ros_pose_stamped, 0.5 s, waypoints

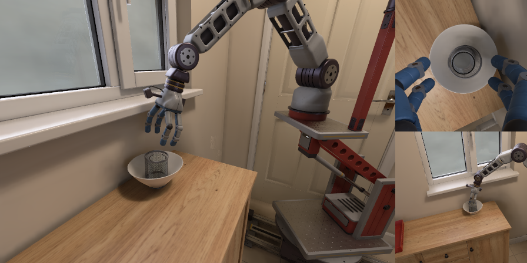R 909 252 995, 31 11 -94, 56 -82 9, 87, tips 19 -52 146, 18 51 147, -18 51 147, -18 -51 147. Camera 830 801 1213, -7 -93 -35, -100 8 1
pose: {position: {x: 0.9088, y: 0.2522, z: 0.9950}, orientation: {x: -0.939, y: -0.299, z: -0.168, w: 0.004}}
gripper: {position: 0.0874}
thumb: {thumb_x: 0.0187, thumb_y: -0.0520, thumb_z: 0.1464}
index: {index_x: 0.0184, index_y: 0.0514, index_z: 0.1467}
middle: {middle_x: -0.0184, middle_y: 0.0514, middle_z: 0.1467}
ring: {ring_x: -0.0184, ring_y: -0.0513, ring_z: 0.1467}

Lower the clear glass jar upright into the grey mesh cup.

pose: {position: {x: 0.8677, y: 0.2504, z: 1.0214}, orientation: {x: -0.893, y: -0.296, z: -0.338, w: 0.020}}
gripper: {position: 0.0916}
thumb: {thumb_x: 0.0187, thumb_y: -0.0541, thumb_z: 0.1464}
index: {index_x: 0.0184, index_y: 0.0541, index_z: 0.1465}
middle: {middle_x: -0.0184, middle_y: 0.0541, middle_z: 0.1465}
ring: {ring_x: -0.0184, ring_y: -0.0539, ring_z: 0.1466}
